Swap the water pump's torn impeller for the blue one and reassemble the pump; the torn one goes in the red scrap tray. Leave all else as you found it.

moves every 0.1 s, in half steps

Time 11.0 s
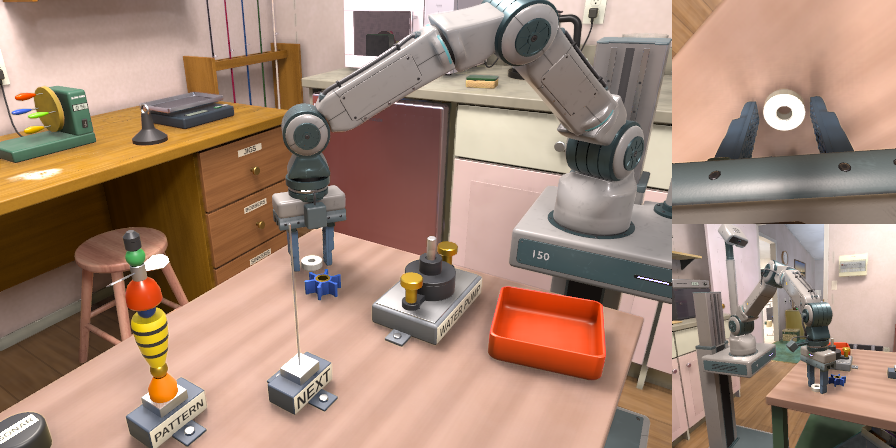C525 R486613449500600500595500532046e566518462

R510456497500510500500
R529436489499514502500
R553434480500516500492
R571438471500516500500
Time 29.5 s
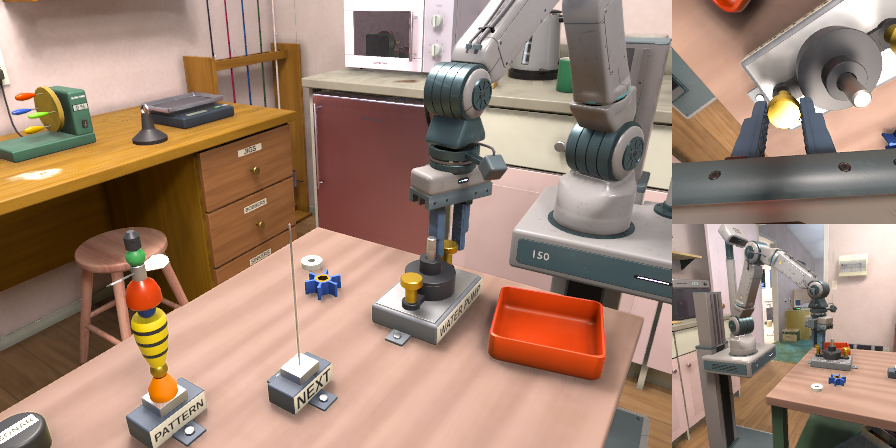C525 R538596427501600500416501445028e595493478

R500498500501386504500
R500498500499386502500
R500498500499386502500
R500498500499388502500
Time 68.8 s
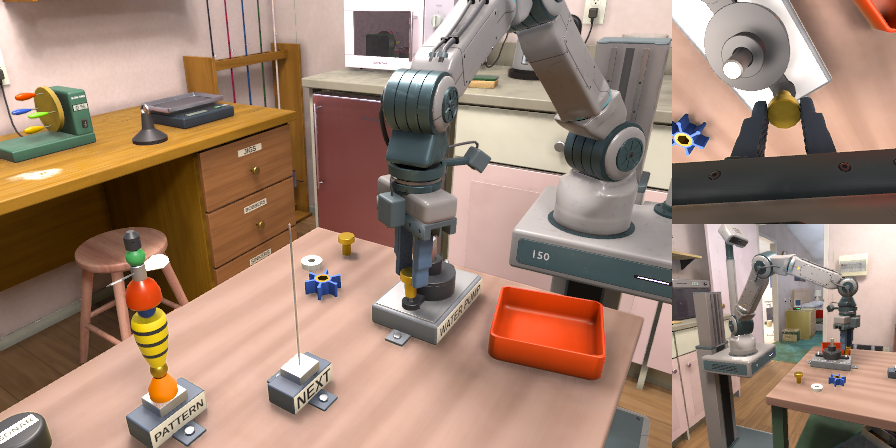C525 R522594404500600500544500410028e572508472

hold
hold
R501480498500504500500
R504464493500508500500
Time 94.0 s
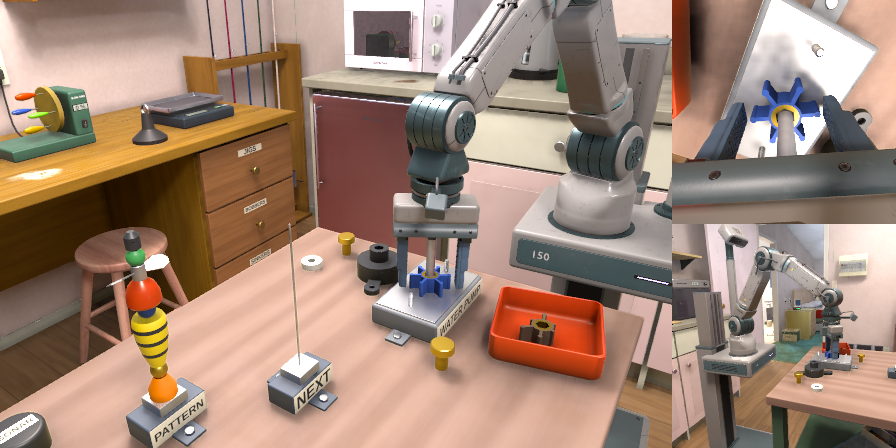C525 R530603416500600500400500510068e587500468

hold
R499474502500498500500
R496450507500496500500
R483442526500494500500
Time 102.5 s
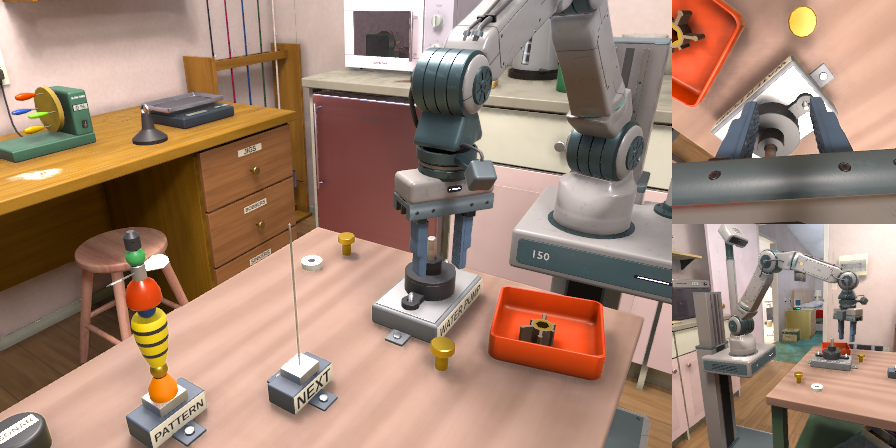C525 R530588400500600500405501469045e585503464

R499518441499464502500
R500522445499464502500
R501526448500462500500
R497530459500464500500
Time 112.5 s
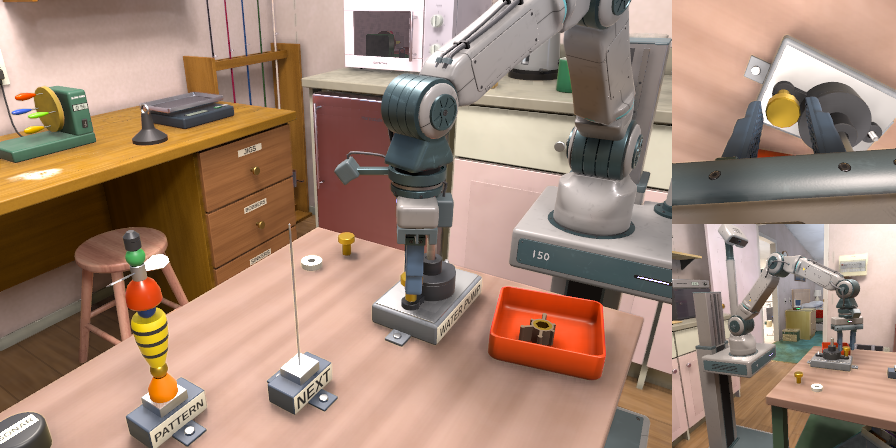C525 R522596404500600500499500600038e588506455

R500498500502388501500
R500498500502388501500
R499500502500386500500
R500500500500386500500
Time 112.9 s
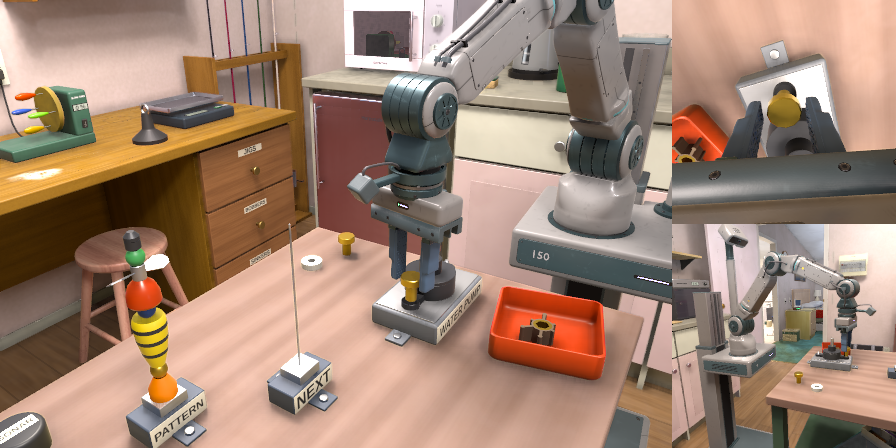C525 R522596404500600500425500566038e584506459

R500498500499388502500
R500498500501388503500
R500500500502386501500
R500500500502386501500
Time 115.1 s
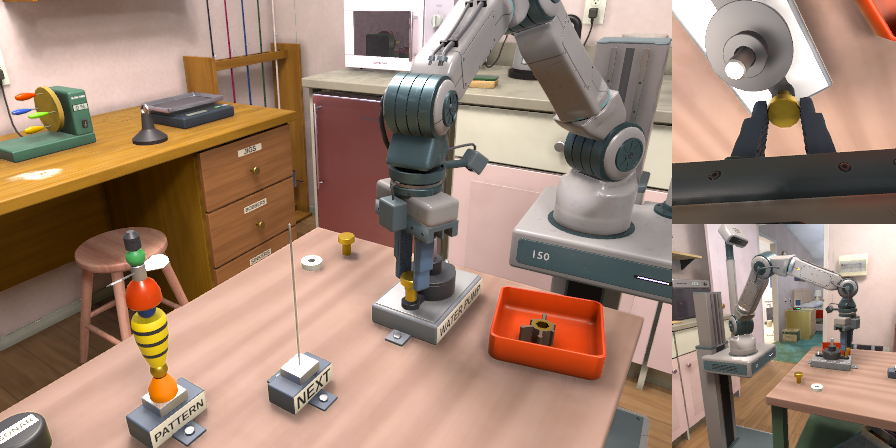C525 R522595404500600500546500411028e571509473

R500500500498594499500
R500500500498612499500
R500500500498612499500
R500500500498614499500
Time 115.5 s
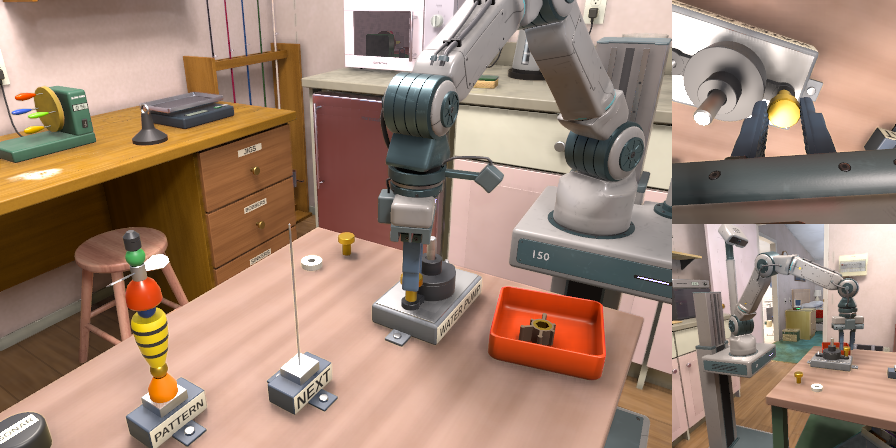C525 R522595404500600500477500403028e575507469

R500500500498614499500
R500500500497612501500
R500500500497612501500
R500500500497614501500
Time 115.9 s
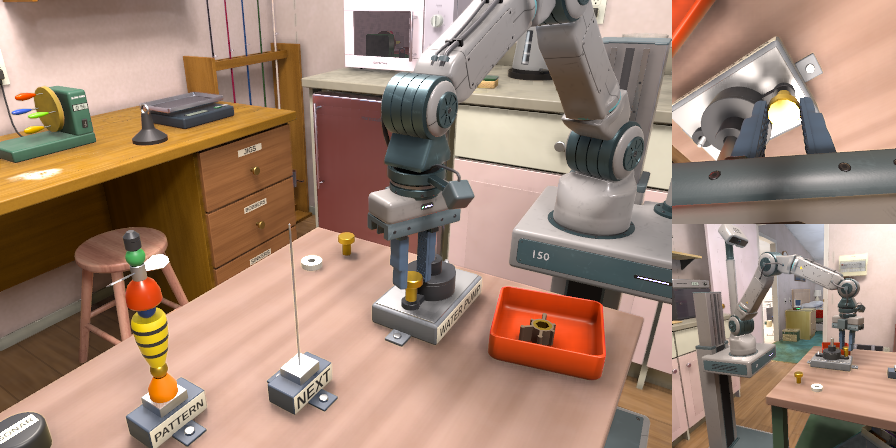C525 R522595404501600501408501461028e579506465

R500500500497614501500
R502500501497612501500
R502500501497612501500
R502500501498614499500
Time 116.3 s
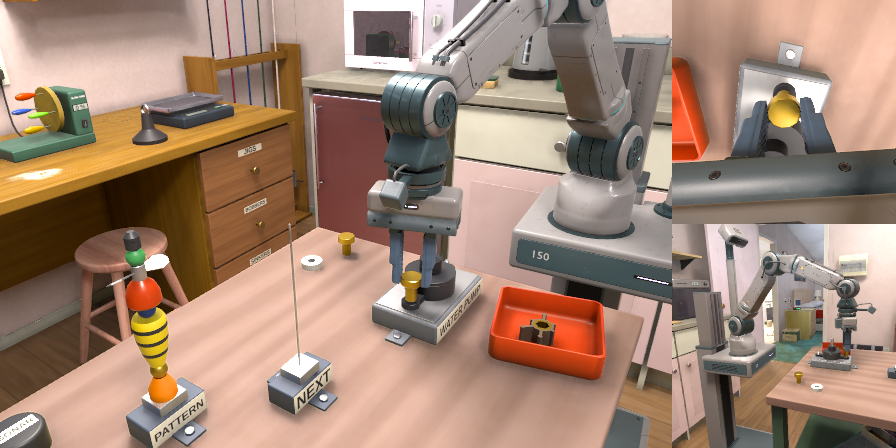C525 R522595404500600500410500543028e583506461

R502500501500614500500
R502500501500612500500
R502500501499612497500
R502500501499614497500
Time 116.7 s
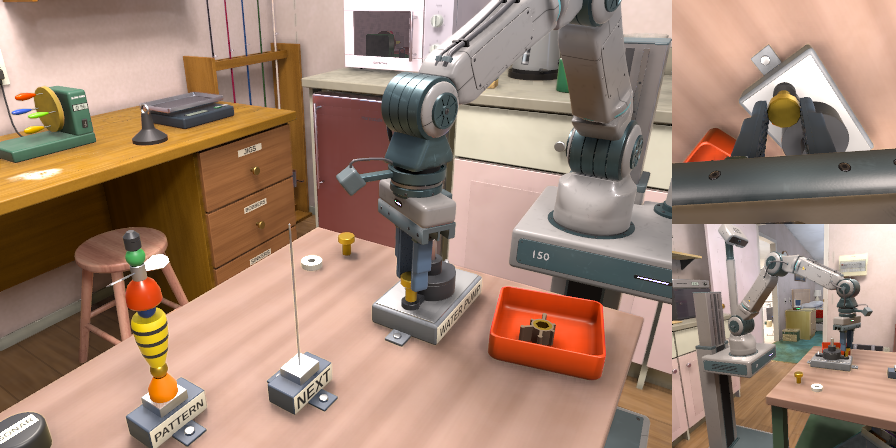C525 R522595404500600500471500596028e587506457

R502500501499614497500
R502502501498614499500
R502502501496614499500
R502502501496612499500
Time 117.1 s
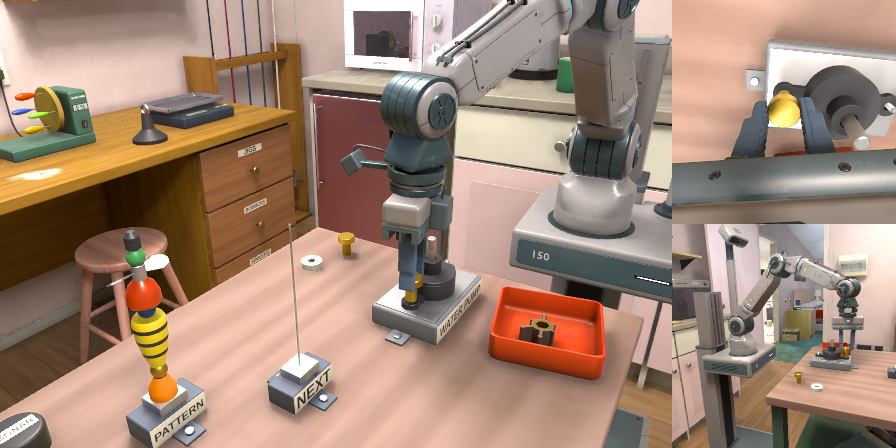C525 R522595404500600501552500586028e590507452

R502502501498612499500
R502502501498614499500
R502502501498614499500
R502502501498614499500
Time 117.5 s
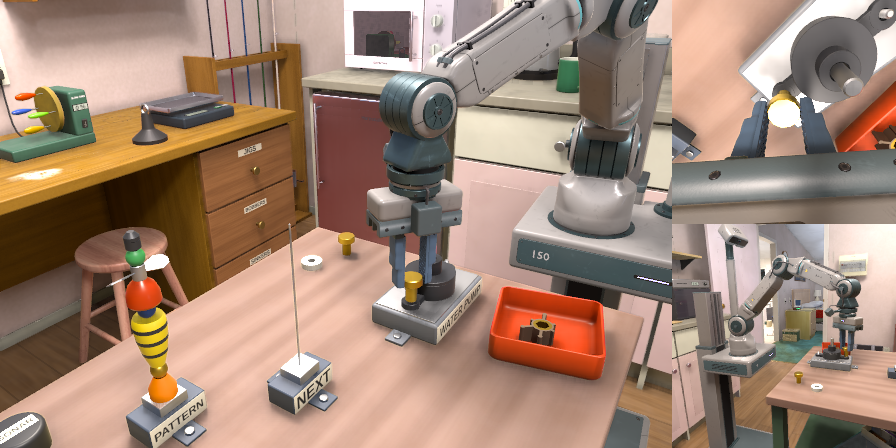C525 R522595404500600500598500519028e594509448

R502502501500612500500
R502502501500612500500e523514470
R502502501500606500510
R502502501500568500500
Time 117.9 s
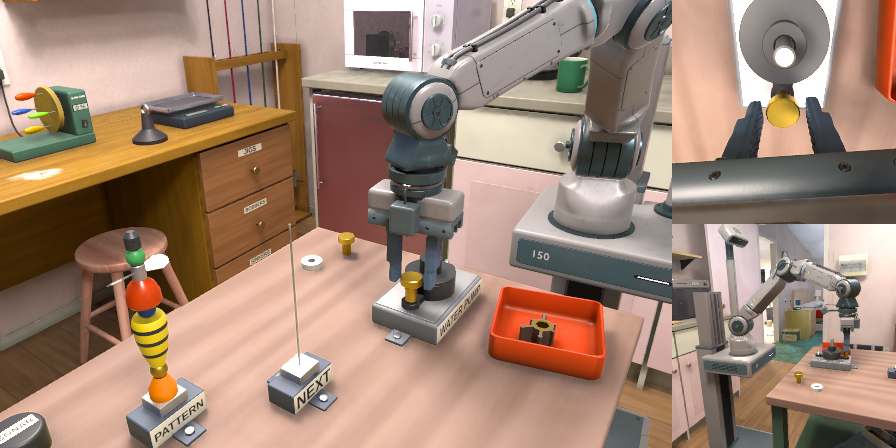C525 R522595404500600500584500445038e598511442

R502502501
R500502500500504500500
R500500500500492500500
R500500500500454500500
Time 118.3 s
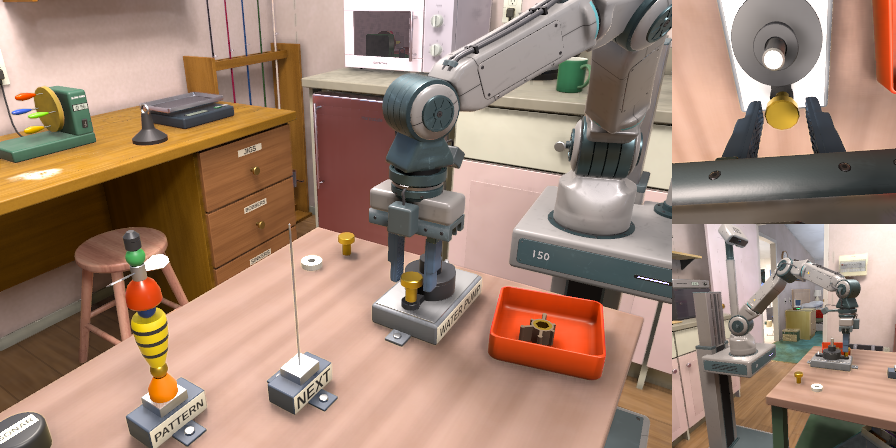C525 R522596404500600500584500446038e599511441

R500498500500412500500
R497498501502390501500
R498498499502386501500
R500500500500386500500
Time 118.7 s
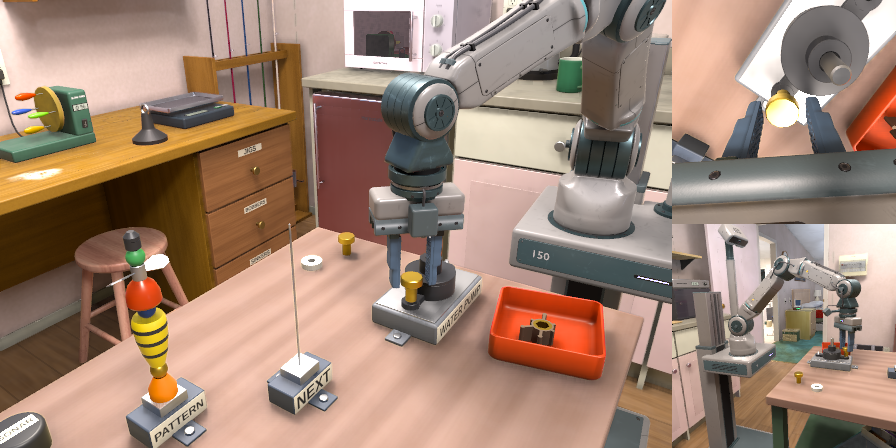C525 R522596404500600500598500522038e595509446

R499500502500386500500
R499498502499386502500
R500500500499388502500
R500500500502388501500
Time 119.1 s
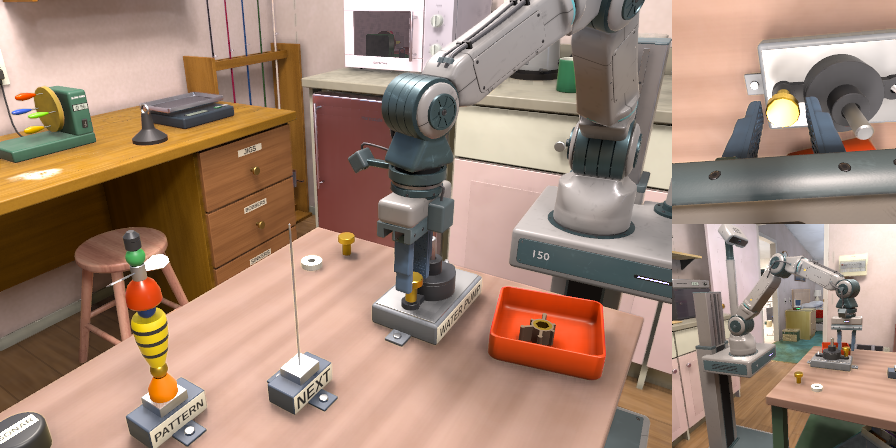C525 R522596404500600500549500587038e591507451

R500498500502386501500
R500498500500386500500
R500500500500388500500
R500500500502388501500
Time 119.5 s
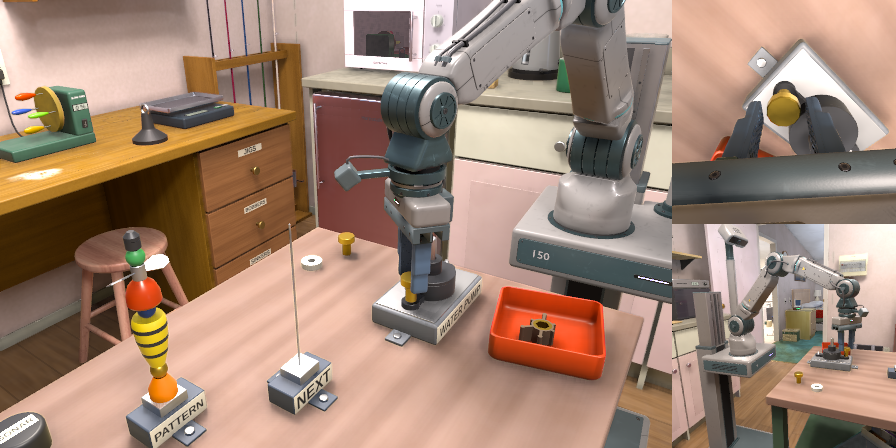C525 R522596404500600500468500595038e587506456

R500500500501386503500
R500500500501386503500
R499500502502388501500
R498500499502388501500
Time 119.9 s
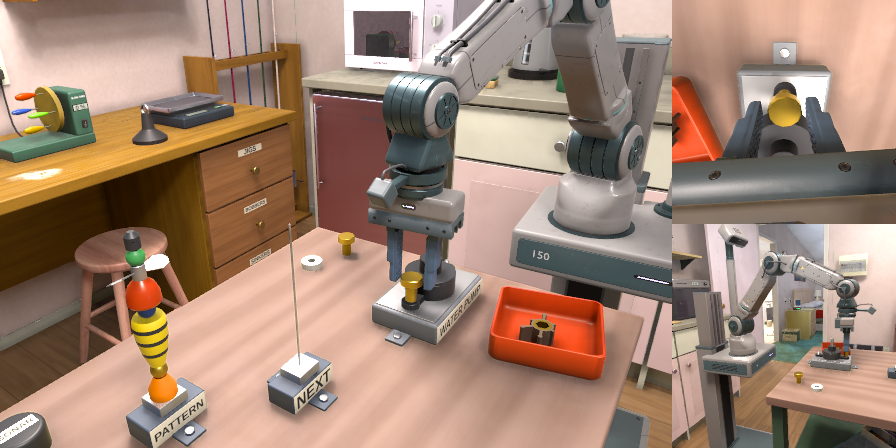C525 R522596404500600500413500550038e584506460

R500500500500386500500
R500498500500386500500
R500498500502386501500
R500500500502388501500
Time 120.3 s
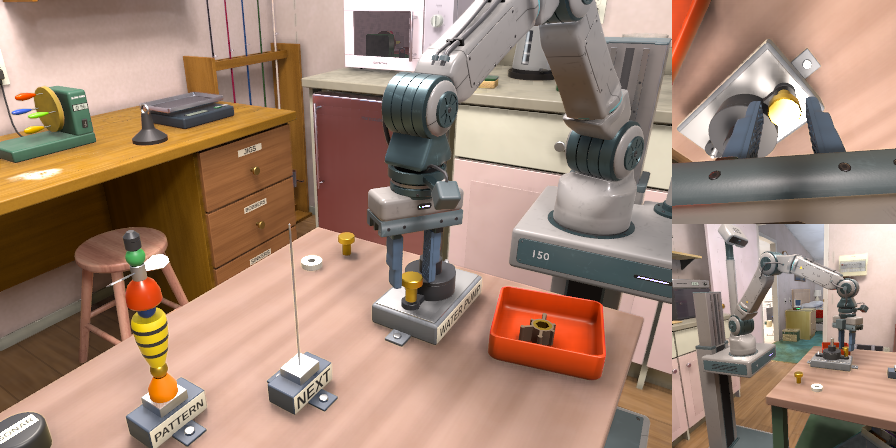C525 R522595404500600500405500468038e580506464

R500502500502388501500
R499500502502386501500
R500500500500386500500
R500500500500388500500
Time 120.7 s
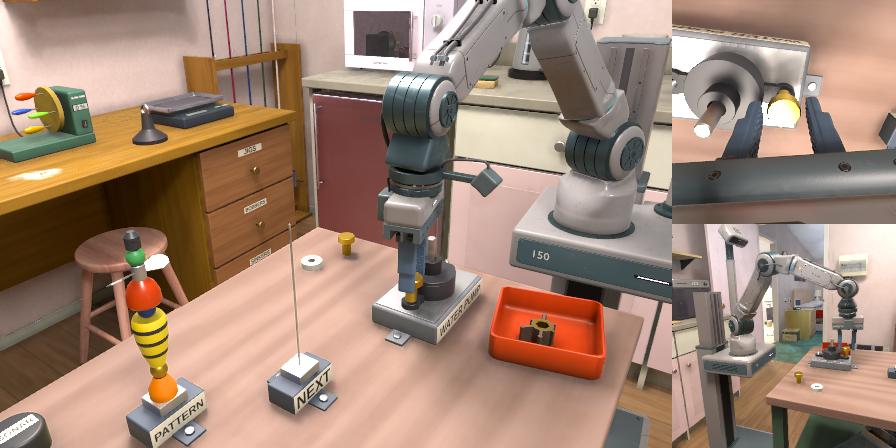C525 R522596404500600500469500405038e576507468

R499500502501388503500
R500500500501386503500
R500500500502394501500
R500500500500434500500
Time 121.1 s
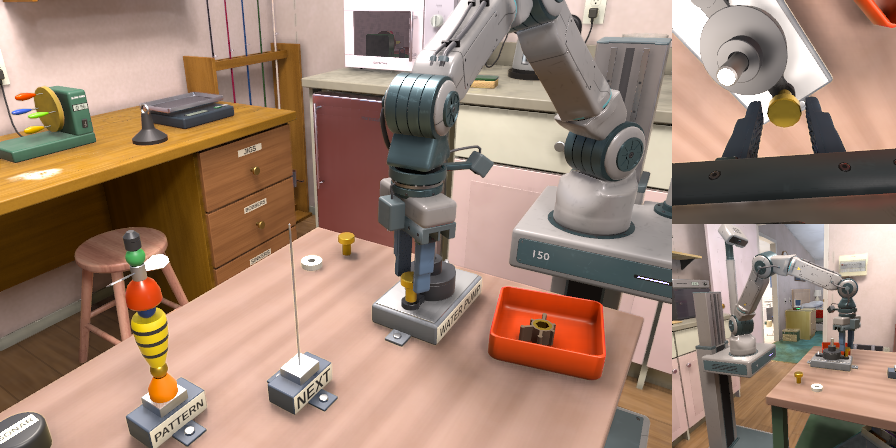C525 R522596404500600500545500411038e572508472

R500500500500476500500
R500500500500496500500
R500500500500500500462
R500500500
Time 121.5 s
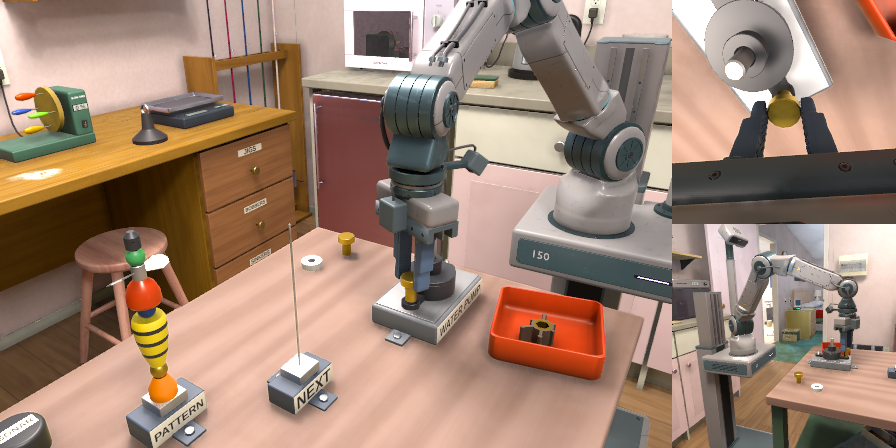C525 R522596404500600500549500413029e571508473

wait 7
R499498502
hold
hold
R501498503500546500500
R501498503498594499500
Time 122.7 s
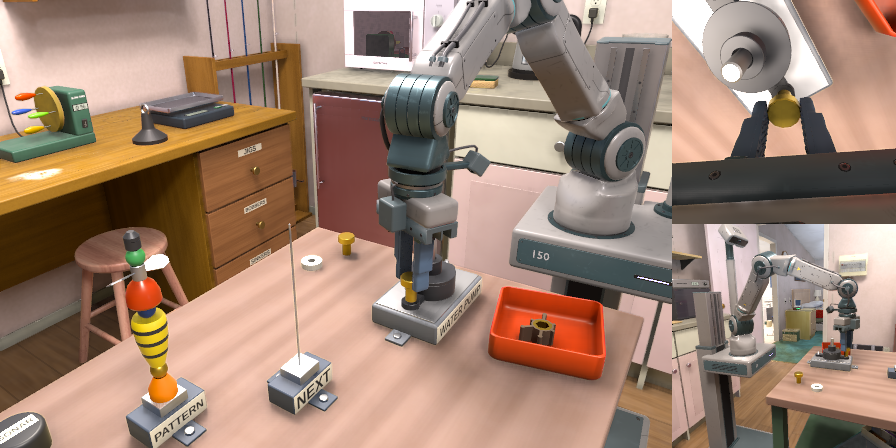C525 R522596404500600500546500411028e572508472

R501498503498614499500
R501498503498614499500
R501498503496614499500
R501498503496614499500
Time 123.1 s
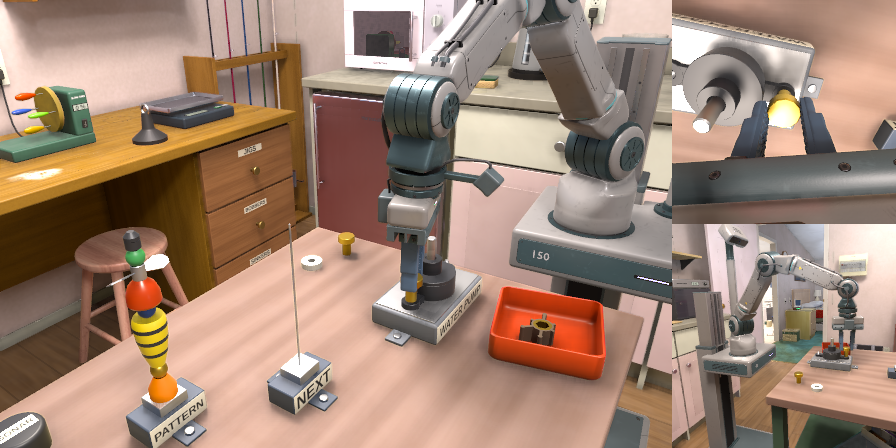C525 R522596404500600500458500409028e576506468

R501498503498614499500
R501498503498616499500
R501498503498616499500
R501498503498614499500
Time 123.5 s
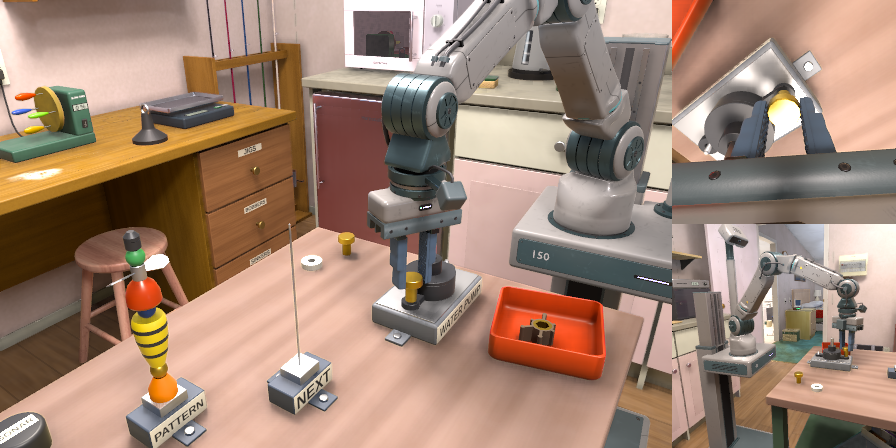C525 R522596404500600500404500471028e580506464

R501498503498614499500
R501498503498616499500
R501498503498616499500
R501498503499614497500
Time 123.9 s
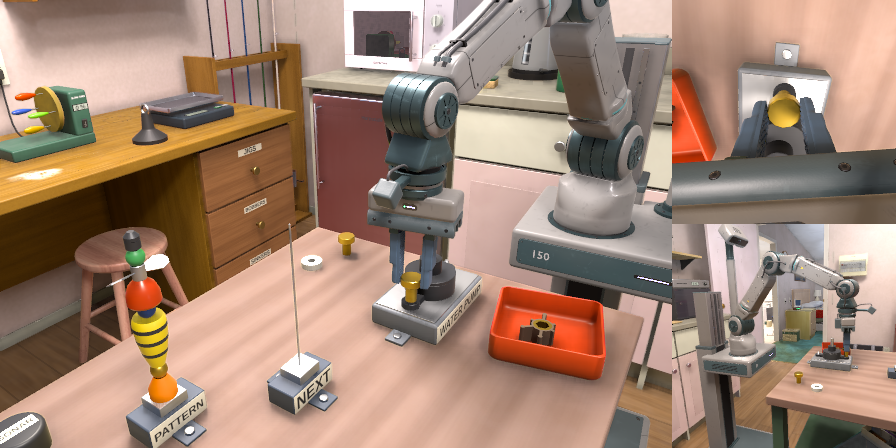C525 R522596404499600499414500551028e584505460

R501498503499614497500
R501500503499616497500
R502500501499616497500
R502500501497616497500
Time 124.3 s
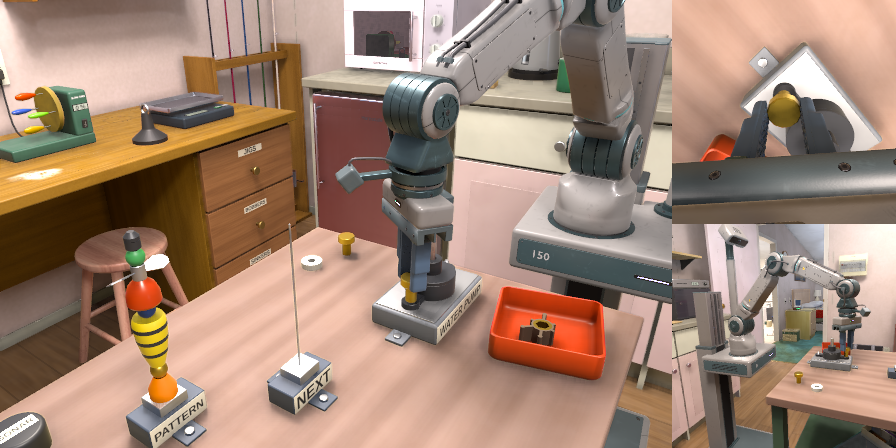C525 R522596404499600501481499598028e588506455

R502500501497614497500
R502500501496614499500
R504500501498614499500
R504500501498614499500
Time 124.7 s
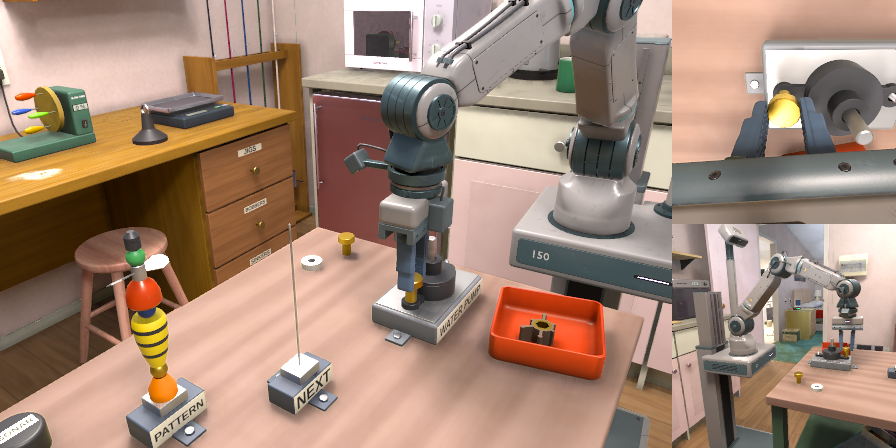C525 R522596404500600501552500586028e591507451

R504500501498614499500
R504500501498614499500
R503502503498612499500
R503502503498612499500
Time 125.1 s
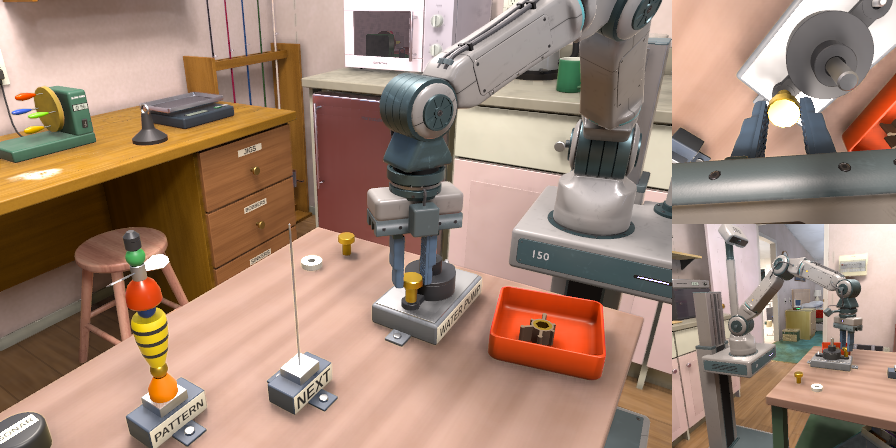C525 R522596404500600500600500509028e595509446

R503502503500614500500
R504502501501606498510
R504502501501568498500
R504502501501526498500
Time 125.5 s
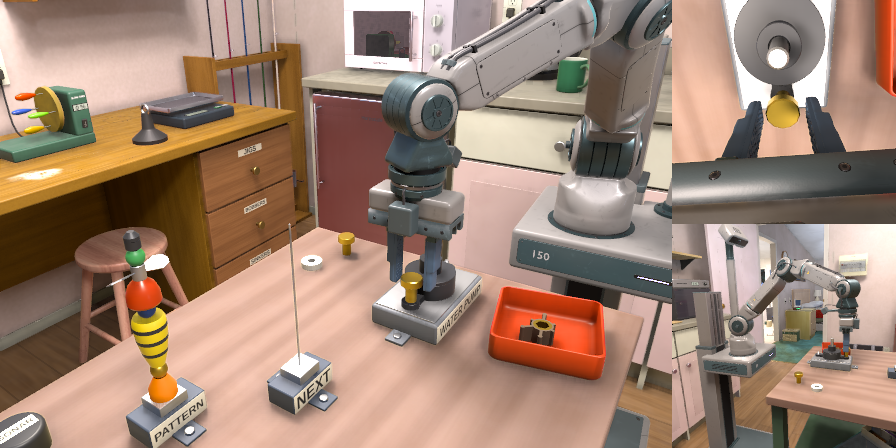C525 R522596404500600499582500443038e598511442

R499500502
R500500500500492500500
R500500500500452500500
R500500500502412501500
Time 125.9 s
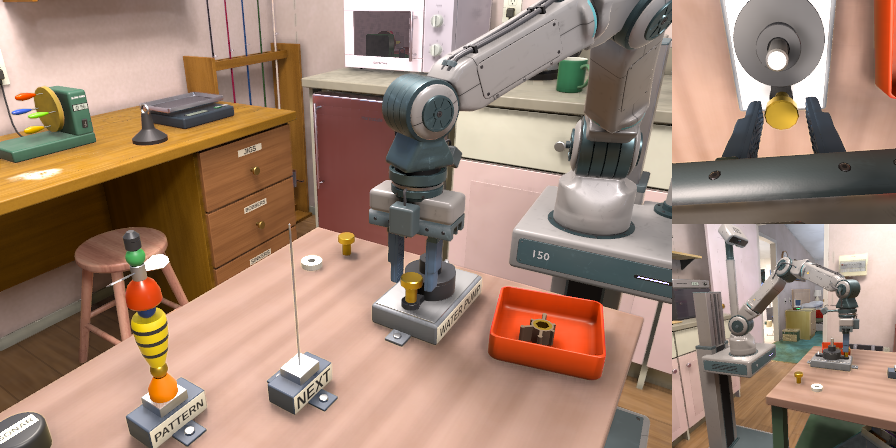C525 R522596404500600500588500453038e598511443

R497498501501392503500
R500498500499386502500
R500498500500386500500
R500500500500386500500
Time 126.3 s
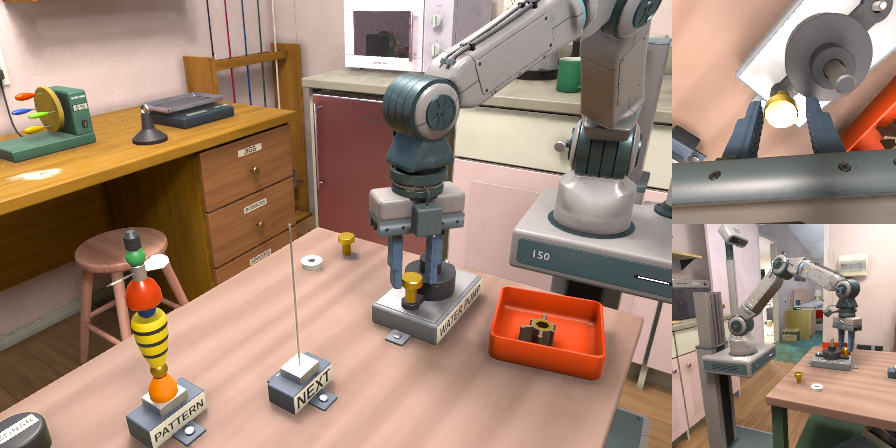C525 R522596404500600500598500522038e594508448

R500500500500386500500
R500500500502388501500
R498498499501388503500
R500498500500386500500
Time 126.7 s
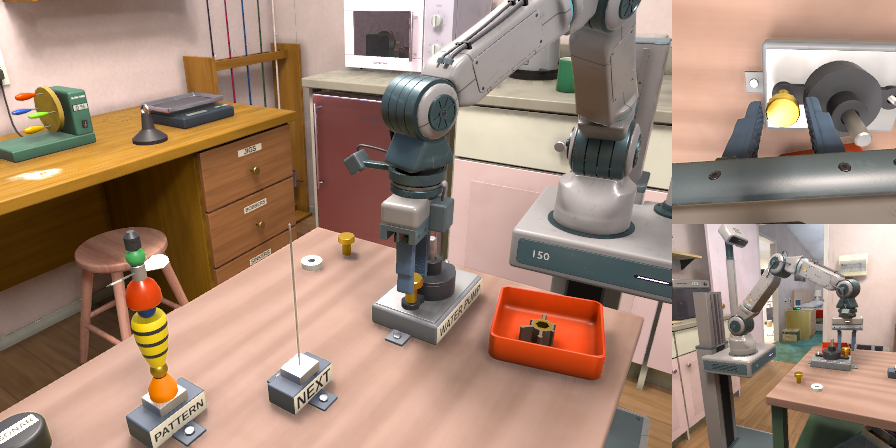C525 R522596404500600500540500592038e590507453

R501498503500386500500
R500500500502388501500
R500500500502388501500
R500500500500386500500
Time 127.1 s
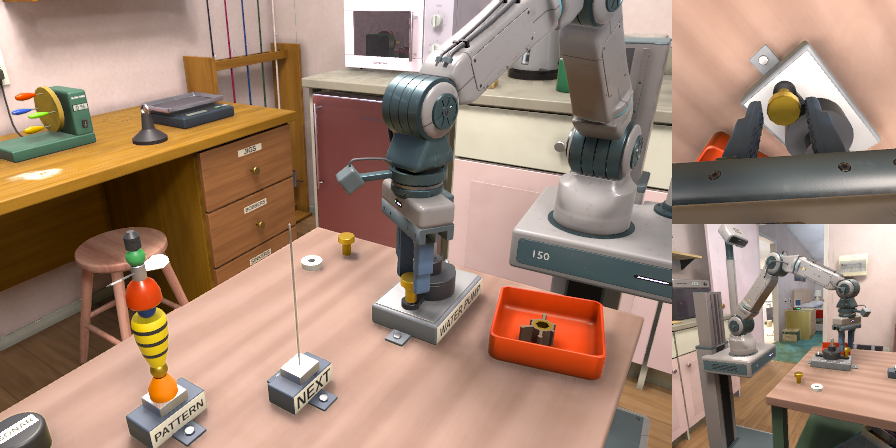C525 R522596404500600500459500591038e586506457

R499500502500386500500
R500500500501388503500
R499500497501388503500
R500498500502386501500
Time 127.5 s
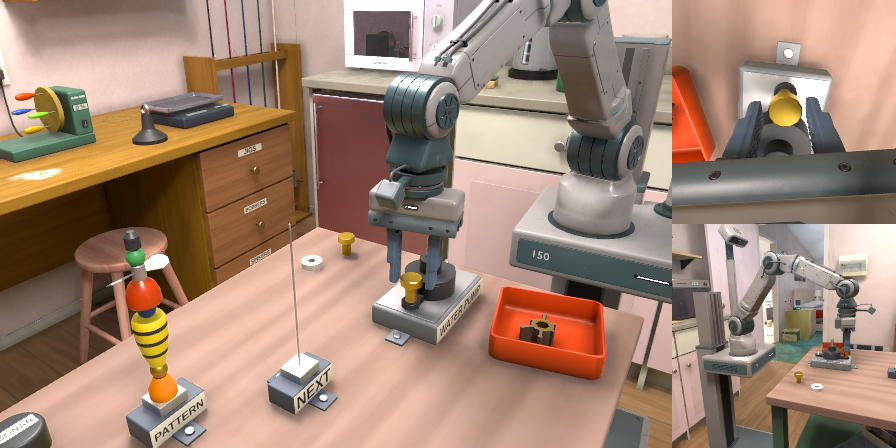C525 R522596404500600500405500531038e583505461

R499500502502386501500
R500500500502388501500
R500500500502388501500
R500500500500386500500
